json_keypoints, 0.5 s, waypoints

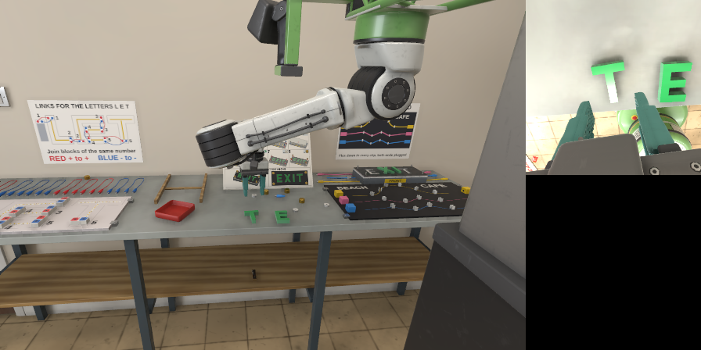R 640 254 108, 0 0 -100, 10 -100 0, 50. Base. Camera -301 336 537, 93 -11 -36, -11 -99 2
{"arm": {"points": [639.6, 253.8, 228.1, 636.5, 288.5, 108.1, 643.3, 219.1, 108.1]}, "base": [0.0, 0.0, 0.000]}

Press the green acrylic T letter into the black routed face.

{"arm": {"points": [639.4, 253.9, 228.3, 636.2, 288.7, 108.3, 643.0, 219.3, 108.3]}, "base": [-3.1, 6.3, 0.000]}
